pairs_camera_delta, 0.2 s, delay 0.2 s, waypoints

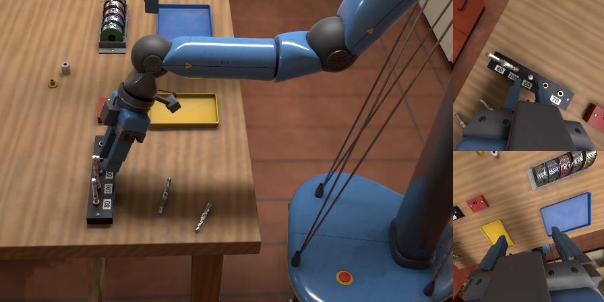R -152 -337 1363, -6 71 71, 9 -70 71, 94. L -221 15 1201, -41 81 43, -39 -58 72, 32. Camera 925, 6 -71 -71

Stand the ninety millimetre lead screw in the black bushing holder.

R: position x=+0 y=+0 z=+0 | L: position x=+26 y=-3 z=-9 rotation rx=-22.2 ry=+30.3 rz=+4.3
